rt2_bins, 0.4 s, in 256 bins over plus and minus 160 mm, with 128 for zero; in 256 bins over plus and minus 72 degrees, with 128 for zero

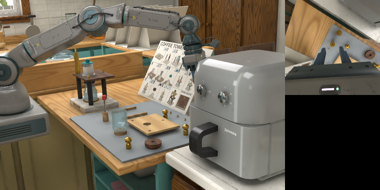R 667 -401 1067, 9 -15 -99, -82 -57 1, 40. Base. Camera -153 -1482 1422, 45 85 -27, 87 -48 -5

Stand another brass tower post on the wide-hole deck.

0 130 124 117 128 128 128 162 128 128 128
